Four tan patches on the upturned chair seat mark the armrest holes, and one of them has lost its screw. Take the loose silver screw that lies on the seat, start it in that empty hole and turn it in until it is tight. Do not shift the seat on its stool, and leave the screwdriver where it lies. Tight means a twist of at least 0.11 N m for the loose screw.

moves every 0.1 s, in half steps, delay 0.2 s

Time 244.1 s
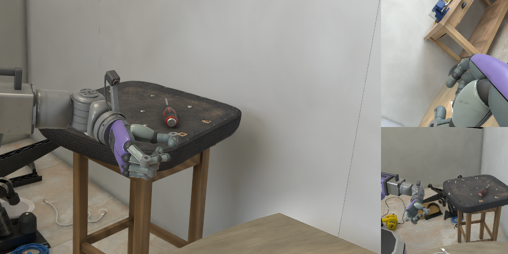C520 R505601493599507486485510402014t517525604i517571605m506536586r491532579l481532571e434597519

R491488580482464502500t500507497i501491496m500499497r500499496l501500497
R489490582479464502500t500499500i500499500m500500501r500500499l501500500
R494490585479464502500t500501500i500498500m500500501
R498492590479464502500t500498502i499504502m500501502
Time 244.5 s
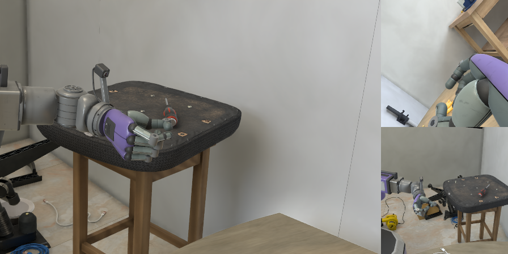C520 R503599512599509512512495401005t517529603i518564603m506536585r491531577l481532569e427597523

R502492593479464502500t500500501
R497494593478464500500
R494494593478464500500
R489494592478464500500
